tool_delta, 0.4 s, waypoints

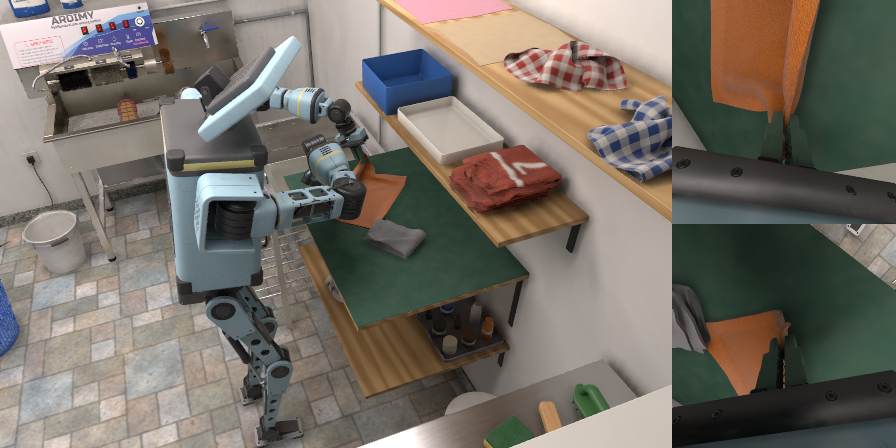R -69 1139 1509, 23 97 -11, -88 25 41, 4. L 36 1138 1746, 35 92 -17, -83 39 40, 5. Base. Camera 2092, -3 64 77, 100 5 0

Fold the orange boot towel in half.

R500462498504501501496 L498455508518500500502 B500500500
